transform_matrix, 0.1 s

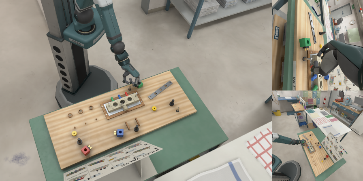R 504 -238 72, 7 -47 -88, 100 7 4, 11, tips 18 28 107, 18 66 108, 6 43 74. Base. Camera 791 -979 1264, -17 51 -84, 90 44 8
matrix: -0.041 0.997 0.067 0.504 0.881 0.068 -0.469 -0.238 -0.472 0.040 -0.881 0.072; gripper: 0.011; thumb: 0.018 0.028 0.107; index: 0.018 0.066 0.108; middle: 0.006 0.043 0.074
base: 0.000 0.000 0.000

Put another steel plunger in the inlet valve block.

matrix: -0.042 0.997 0.070 0.505 0.882 0.069 -0.466 -0.237 -0.470 0.042 -0.882 0.072; thumb: 0.018 0.029 0.107; middle: 0.007 0.043 0.074
